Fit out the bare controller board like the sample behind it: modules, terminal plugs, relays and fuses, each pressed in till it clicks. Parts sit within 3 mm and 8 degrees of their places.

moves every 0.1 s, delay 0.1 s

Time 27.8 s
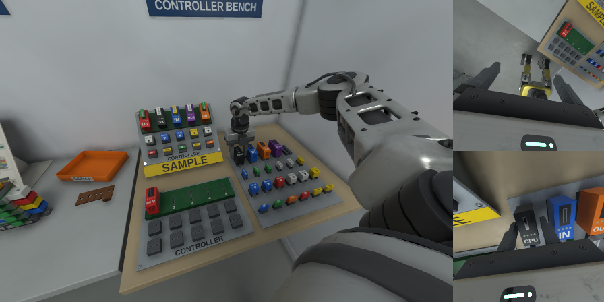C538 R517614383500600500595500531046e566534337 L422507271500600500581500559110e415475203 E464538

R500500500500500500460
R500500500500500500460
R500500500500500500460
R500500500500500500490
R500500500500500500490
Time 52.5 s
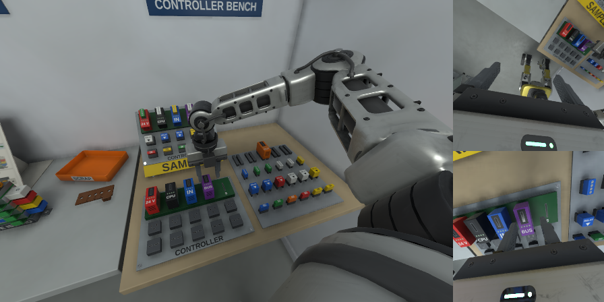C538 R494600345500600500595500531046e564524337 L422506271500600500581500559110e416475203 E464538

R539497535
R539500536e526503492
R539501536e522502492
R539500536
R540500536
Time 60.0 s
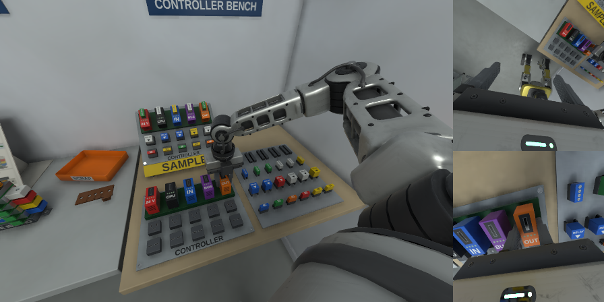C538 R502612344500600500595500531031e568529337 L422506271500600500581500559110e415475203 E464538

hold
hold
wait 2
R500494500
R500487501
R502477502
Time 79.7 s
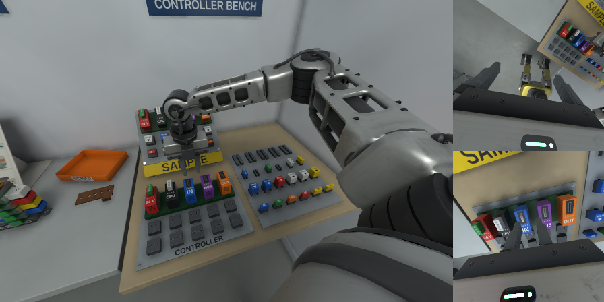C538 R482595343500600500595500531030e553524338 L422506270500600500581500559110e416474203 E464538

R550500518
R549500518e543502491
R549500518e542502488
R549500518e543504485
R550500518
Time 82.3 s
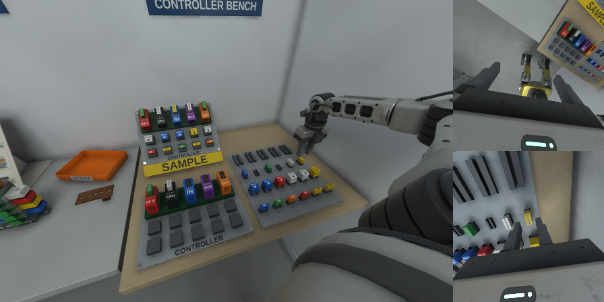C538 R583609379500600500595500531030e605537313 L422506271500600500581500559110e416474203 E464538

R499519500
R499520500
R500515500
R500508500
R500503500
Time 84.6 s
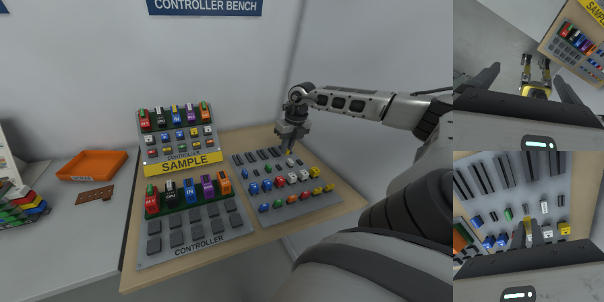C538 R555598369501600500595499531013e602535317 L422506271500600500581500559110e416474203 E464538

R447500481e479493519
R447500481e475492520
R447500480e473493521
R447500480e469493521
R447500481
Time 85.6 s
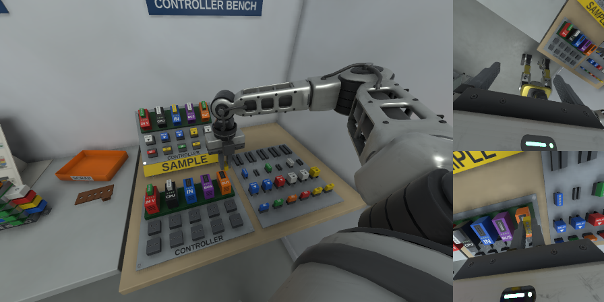C538 R498598348500600500595499531013e565530337 L422506271500600500581500559110e416474203 E464538

R451501483e452498507
R458503485e459496503
R467504488e468501501
R478505492e479504500
R487505495
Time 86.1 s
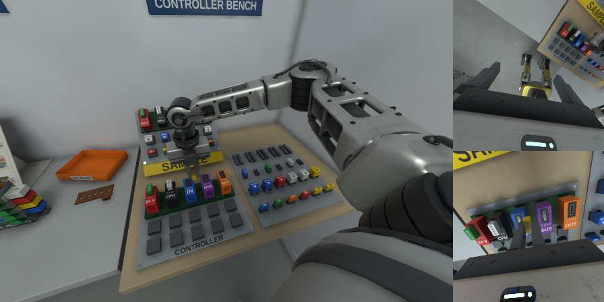C538 R475600340500600500595500531013e545529339 L422506270500600500581500559110e416474203 E464538

R495504498
R498502500
hold
hold
R501500500
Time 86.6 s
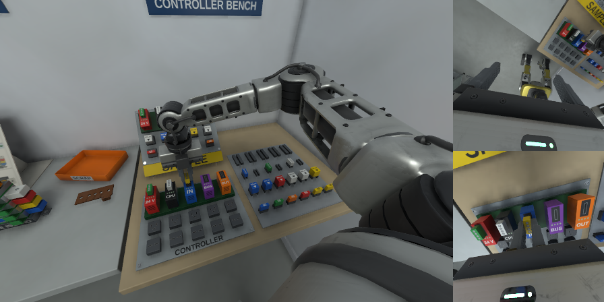C538 R473601339500600500595500531013e543530339 L422506271500600500581500559110e416474203 E464538

hold
hold
R500502500
R501505499
R501508499
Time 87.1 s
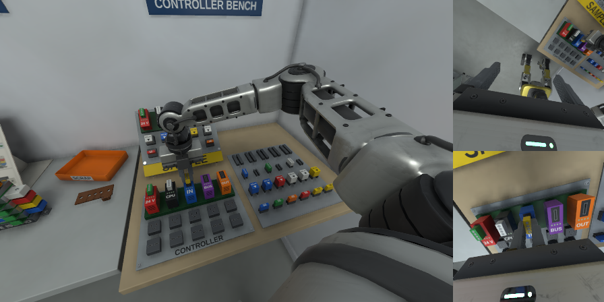C538 R473602339500600500595500531013e544531339 L422506271500600500581500559110e416474203 E464538

R500509500
R500510500
R501512500
R501511500
hold
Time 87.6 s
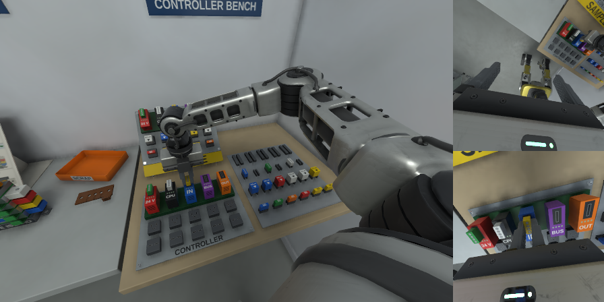C538 R473604339500600500595500531013e543532339 L422506271500600500581500559110e416474203 E464538

R501505500
R501503500
hold
R500502500
hold
hold
R500500500
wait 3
R500500500500500500517
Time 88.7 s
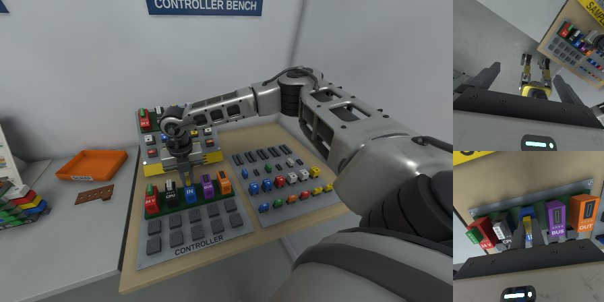C538 R473604339500600500595500531013e543532339 L422505271500600500581500559110e416474203 E464538

hold
hold
hold
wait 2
R500494500
R501487500
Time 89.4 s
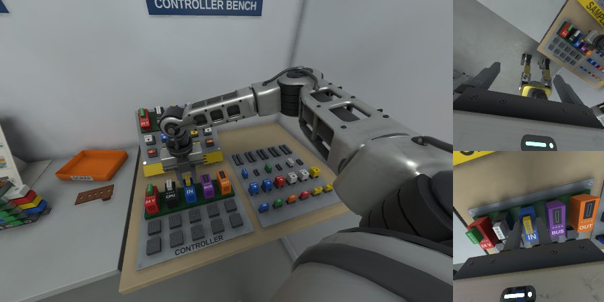C538 R473603339500600500595500531030e543531339 L422506271500600500581500559110e416474203 E464538

R507481502
R515479505
R528483511
R541491516
R548496518
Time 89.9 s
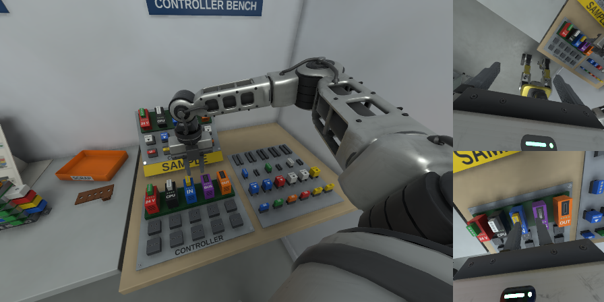C538 R485595343500600500595500531030e556528339 L422506271500600500581500559110e416474203 E464538

R549499518
R548500518
R548500518
R548500518
R548500518e536502483
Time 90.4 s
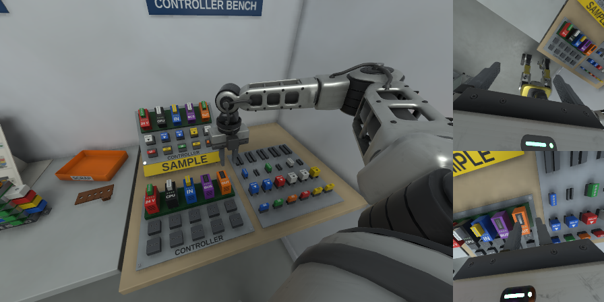C538 R511594353500600500595500531030e580530332 L422506271500600500581500559110e416474203 E464538

R548500518
R549500518
R549500518
R548500518
R548500518
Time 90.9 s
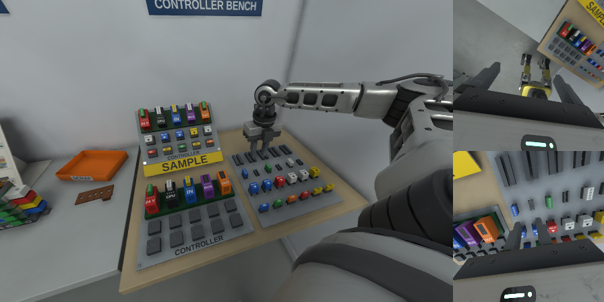C538 R537594363500600500595500531030e597533322 L422506270500600500581500559110e416474203 E464538

R548500518
R548501518
R548503518
R544510517
R538519514
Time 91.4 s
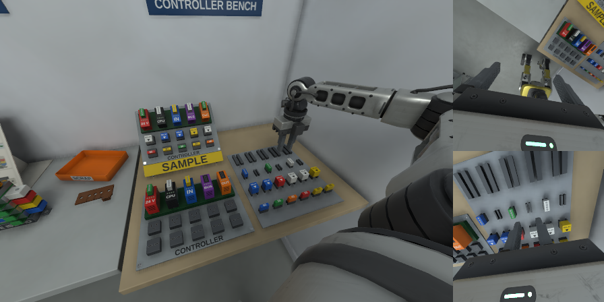C538 R563596373500600500595500531030e605536314 L422506271500600500581500559110e416474203 E464538

R525525510
R514527505
R506522502
R502515501
R500507500
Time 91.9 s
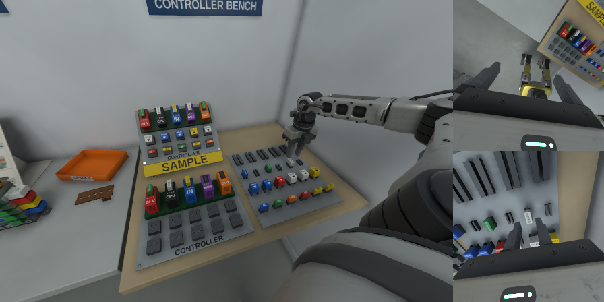C538 R571608376500600500595500531030e604537314 L422506271500600500581500559110e416474203 E464538

hold
hold
hold
R500510501
R499519501
R499520500
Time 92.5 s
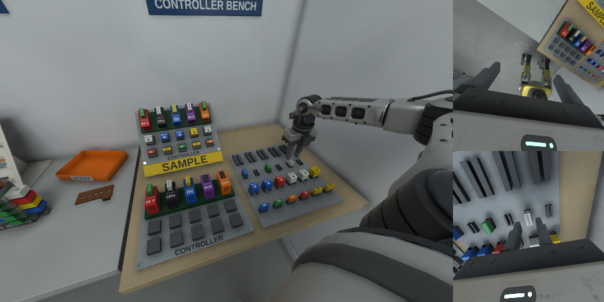C538 R571612376500600500595500531030e604537315 L422506271500600500581500559110e416474203 E464538

R500515499
R501508500
hold
hold
R499500499500500500470
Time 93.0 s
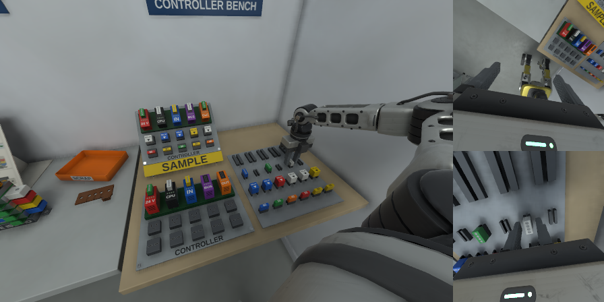C538 R571617376500600500595500531030e603537316 L422506271500600500581500559110e416474203 E464538

hold
R500500500
hold
hold
hold
R500493500
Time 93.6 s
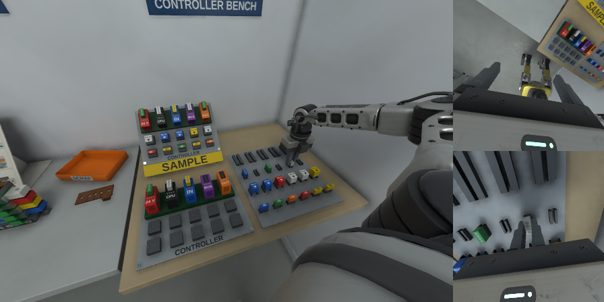C538 R571617376500600500595500531013e603537316 L422506271500600500581500559110e416474203 E464538

R499486500
R497478499
R493472497
R481468493
R468470488
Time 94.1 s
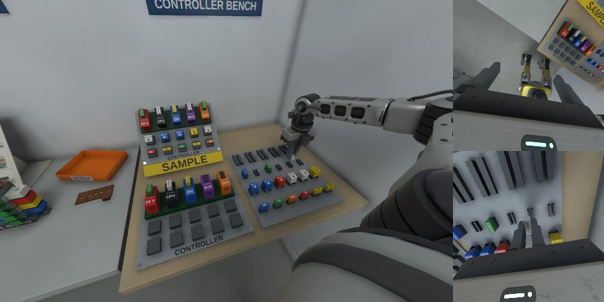C538 R566604374500600500595500530013e605536314 L422506271500600500581500559110e416474203 E464538

R457479484
R452489482
R450496481e484494516 Le500501500
R449499480e481492518
R448499481e478492519
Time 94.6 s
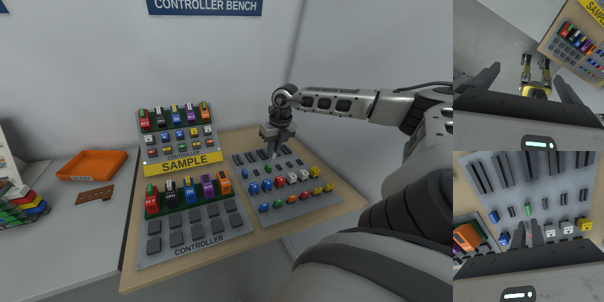C538 R541598364500600501595499531013e598534321 L422506270500600500581500559110e416474203 E464538

R449501480
R449501480
R449500480
R449500481
R450500481e461493518
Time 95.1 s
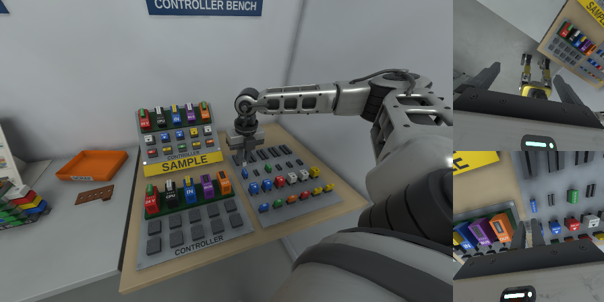C538 R513598354500600500595499530013e581531332 L422506271500600500581500559110e416474203 E464538

R451501481
R453501482
R460503485
R468504488
R478505492
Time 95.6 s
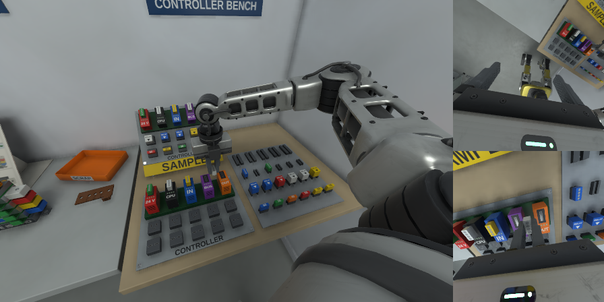C538 R490600345501600500595499530013e561530338 L422506271500600500581500559110e416474203 E464538

R487505495
R495504498
R499502500
hold
hold
R500500500
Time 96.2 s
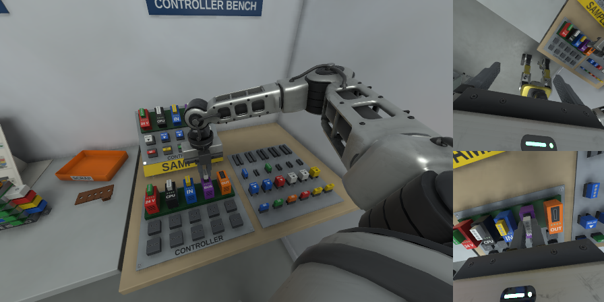C538 R487601343500600500595500531013e557531339 L422506271500600500581500559110e416474203 E464538

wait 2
R500502500
R500504500
R500507500
R500509500
R500510499
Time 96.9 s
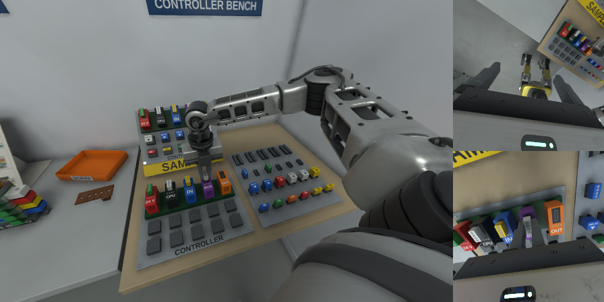C538 R487603344500600500595500531013e557531339 L422506271500600500581500559110e416474203 E464538

R500512499
R500512500
hold
R500505500
R500503500
R500502500
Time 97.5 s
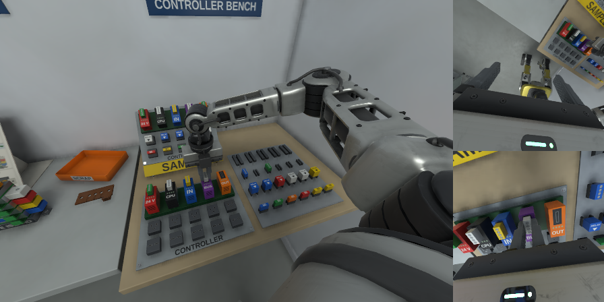C538 R487604344500600500595500531013e557532339 L422506271500600500581500559110e416474203 E464538

hold
hold
R500500500
hold
hold
hold
R500500500500500500517
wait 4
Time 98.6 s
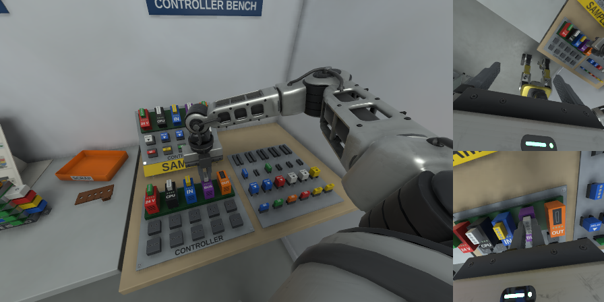C538 R487604343500600500595500531028e557532339 L422506271500600500581500559110e416474203 E464538

hold
hold
hold
R500494500
R501486500
R507479502
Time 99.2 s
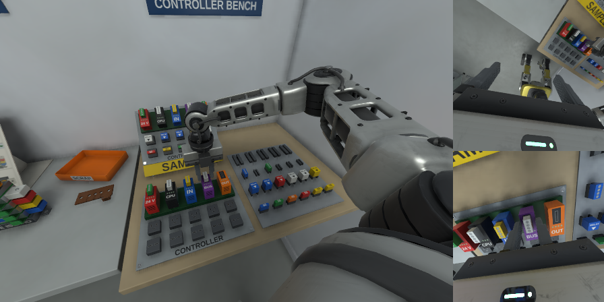C538 R487601343500600500595500531030e558531339 L422506271500600500581500559110e416474203 E464538

R515477506
R530484513
R543492518
R550498520
R550499520
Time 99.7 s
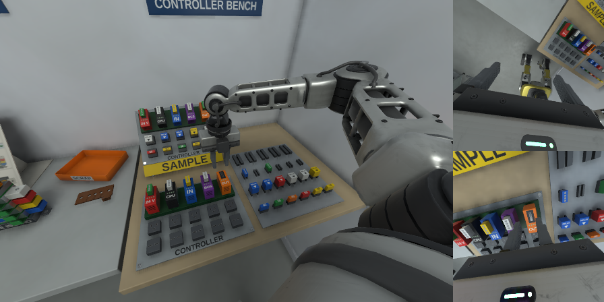C538 R505594351500600500595500531030e574530334 L422506270500600500581500559110e416474203 E464538

R550500520
R550500521
R550502521
R550504520
R547511519
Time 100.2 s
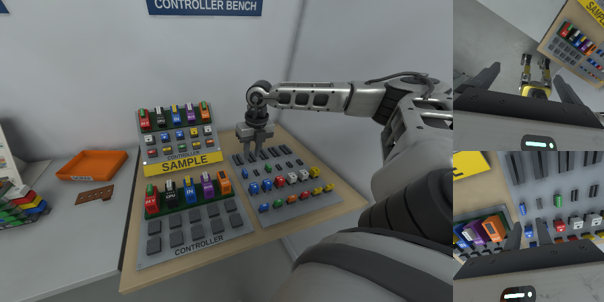C538 R532595362500600500595500531030e593533324 L422506271500600500581500559110e416474203 E464538

R542518517
R530524512
R518526507
R509521504
R504515502
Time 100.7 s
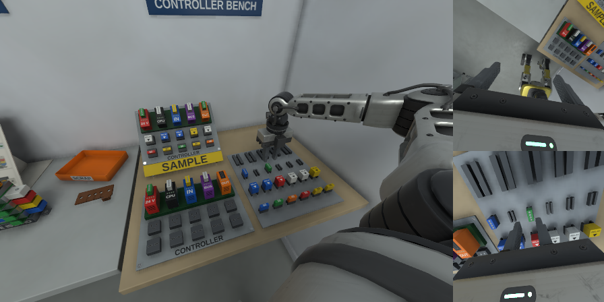C538 R546606368500600500595500531030e598536320 L422506271500600500581500559110e416474203 E464538

hold
R500502500
hold
hold
R499510500
R499520500e495500505
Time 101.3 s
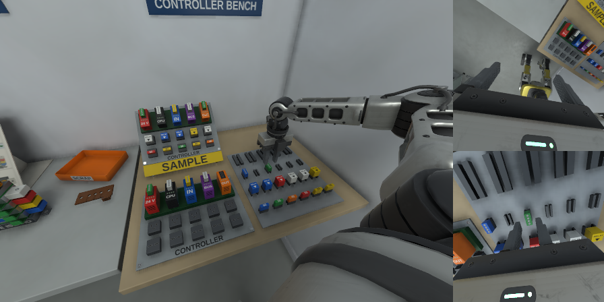C538 R546610368500600500595500531030e598536321 L422506271500600500581500559110e416474203 E464538

R500521500e496500505
R500515500e497501503
R500508500e499501501
R500502500
hold
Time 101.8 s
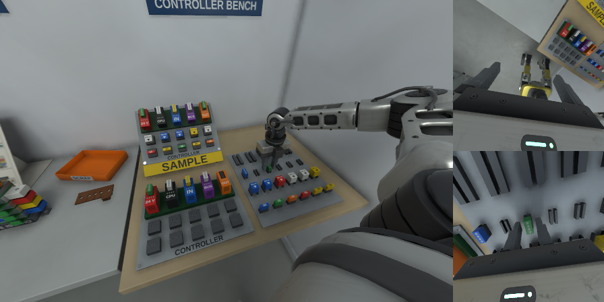C538 R546617368500600500595500531030e596537322 L422506271500600500581500559110e416474203 E464538

R500500500500500500470
hold
hold
hold
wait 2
R500494500
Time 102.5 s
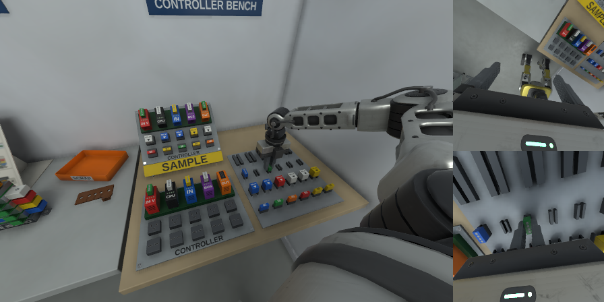C538 R546617368500600500595500531013e596537322 L422506271500600500581500559110e416474203 E464538

R500487500
R498479499
R494473497
R483469493
R471470488
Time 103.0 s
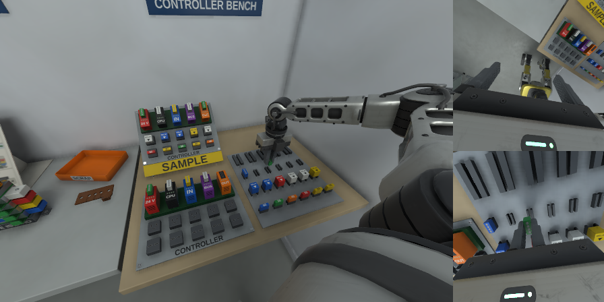C538 R543605366500600500595500530013e597535321 L422506271500600500581500559110e416474203 E464538

R462478484
R457487481
R454494480e473491518
R453498480e472493518
R454500480e470495517
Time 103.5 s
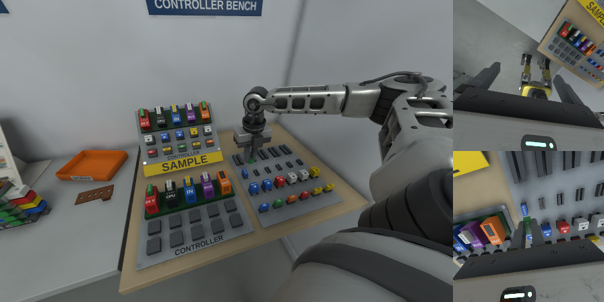C538 R520598356500600501595500531013e586532329 L422506271500600500581500559110e416474203 E464538

R457503481
R463503484
R471504487
R481505491
R488505495
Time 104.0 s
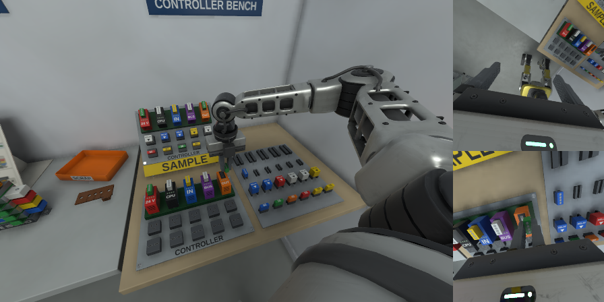C538 R502600348500600500595500531013e572531336 L422506271500600500581500559110e416474203 E464538

R495504498
R499502500
hold
hold
R500503500
R500506500500499500500
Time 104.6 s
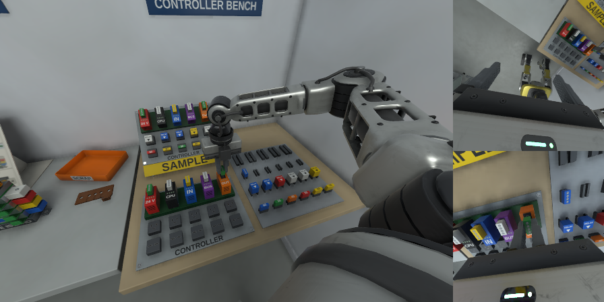C538 R501601348500600500595500531013e570532336 L422506271500600500581500559110e416474203 E464538

R500508500
R500508500
R500510500
R500512500
R500511500
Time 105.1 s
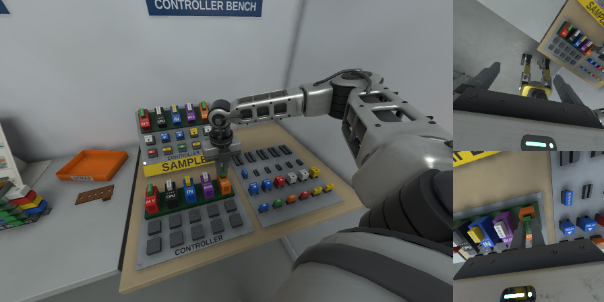C538 R501604348500600501595500531013e570533337 L422506271500600500581500559110e416474203 E464538

hold
R500505500
R500503500
hold
R500502500
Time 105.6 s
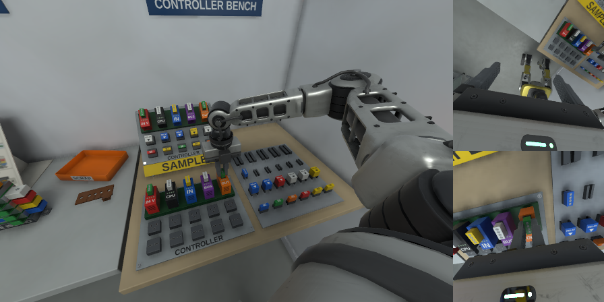C538 R501604348500600500595500531013e570533336 L422506271500600500581500559110e416474203 E464538

hold
hold
R500500500
hold
hold
hold
R500500500500500500517
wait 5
R500494500
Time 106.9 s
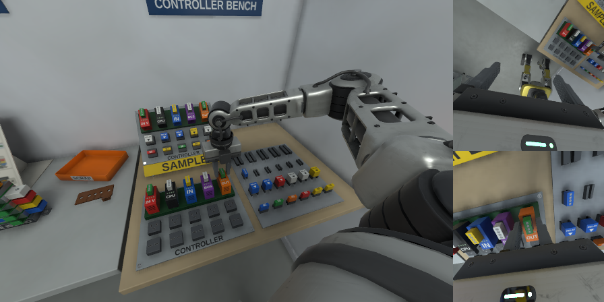C538 R501604348500600500595500531030e570533336 L422506271500600500581500559110e416474203 E464538

R501487500
R507481500
R516479501
R532483502
R546491503
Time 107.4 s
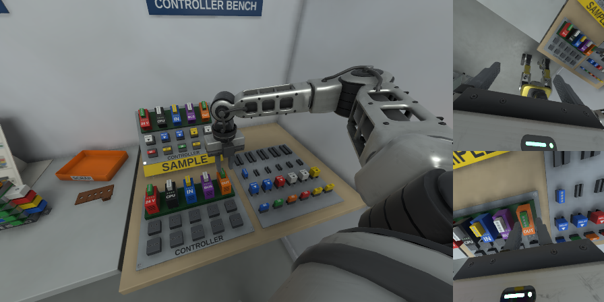C538 R506596348500600501595500531030e578531333 L422506271500600500581500559110e416474203 E464538

R552497504
R553499504499500500510
R552499504
R552500504500500499500
R552501504
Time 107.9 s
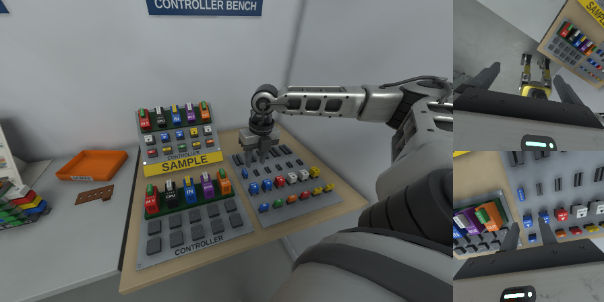C538 R534594350499600500595501531040e601534318 L422506271500600500581500559110e416474203 E464538

R552503504
R550508504
R546513503
R535519502e512506479
R523522502e506507488
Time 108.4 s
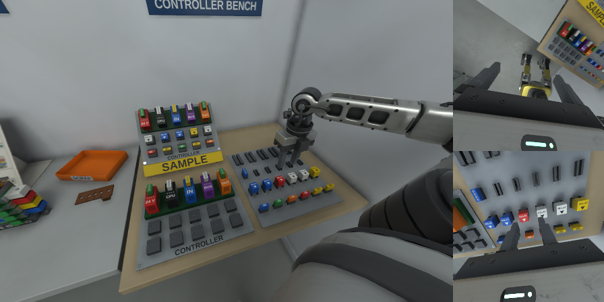C538 R560599352500600500595500531040e613538302 L422506271500600500581500559110e416474203 E464538

R512519502e503503495
R505514500
R501508499
hold
hold
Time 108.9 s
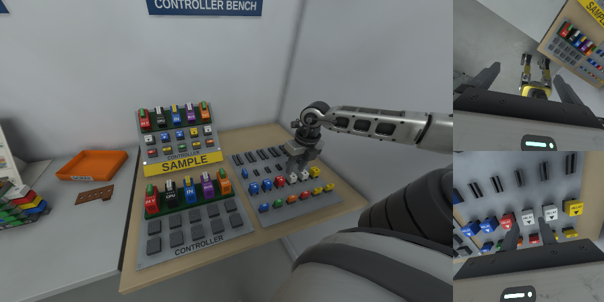C538 R565606353500600500595500531040e613539301 L422506271500600500581500559110e416474203 E464538

hold
R500511500
R500522500
R500524500
R500518500
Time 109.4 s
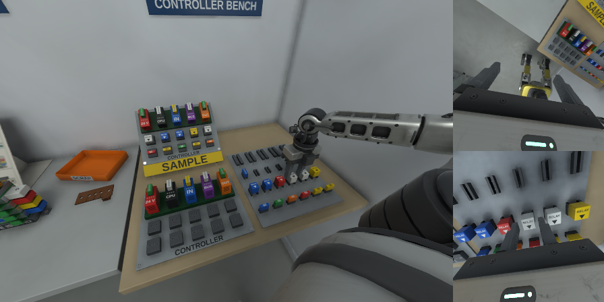C538 R565613353500600500595500531040e613538303 L422506271500600500581500559110e416474203 E464538

R500509500
R500503500
hold
R500500500500501500460
hold
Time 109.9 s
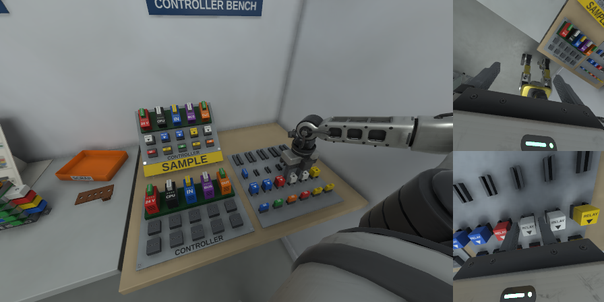C538 R565616353500600500595500531026e612538304 L422506271500600500581500559110e416474203 E464538

R500500500500500500500
hold
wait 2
R500492500
R500484500
R498476499
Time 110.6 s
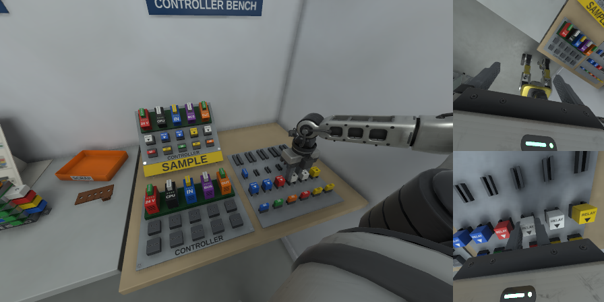C538 R565613353500600500595500531025e613538303 L422506271500600500581500559110e416474203 E464538

R493471497
R479472492
R463479486
R453489482
R451496480
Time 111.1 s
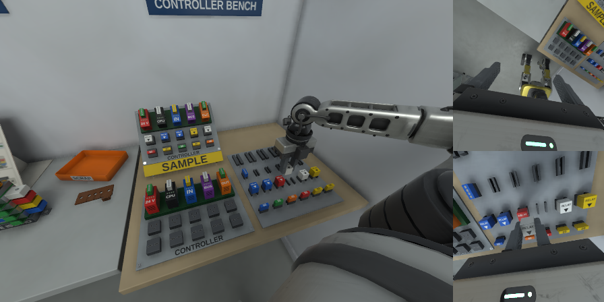C538 R550601347501600500595499531025e610537307 L422506271500600500581500559110e416474203 E464538

R450499480
R450500481
R450500481e467492532 Le500500500
R450500480e463490532
R450500480e457490531
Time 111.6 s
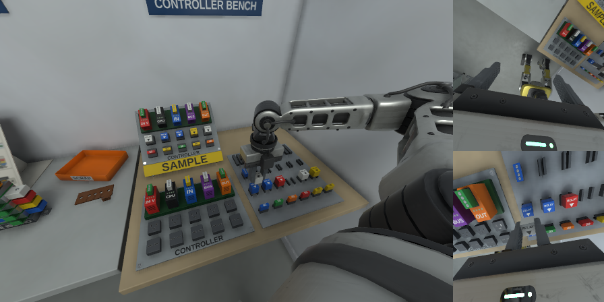C538 R523600336501600500595499531025e593533324 L422506271500600500581500559110e416474203 E464538

R450500480
R450500481
R450500481
R450500480
R450500480
